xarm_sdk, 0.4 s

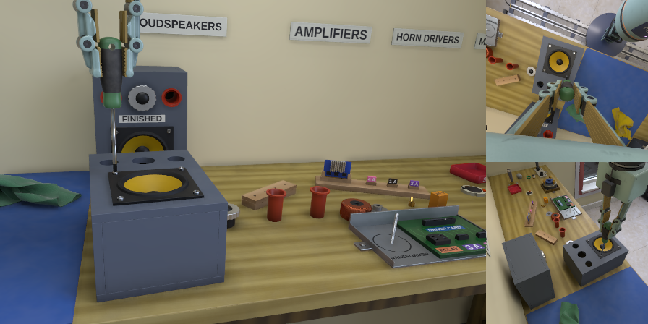R 489 -321 312, 0 0 -100, -22 98 0, 31. Camera -162 -335 369, 91 -27 -31, -27 -96 5
arm.set_servo_cartesian([489.2, -320.8, 311.6, 180.0, -0.2, -167.5])
arm.set_gripper_position(149)

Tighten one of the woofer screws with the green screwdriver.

arm.set_servo_cartesian([488.9, -321.5, 304.5, 179.9, -0.1, -187.1])
arm.set_gripper_position(125)
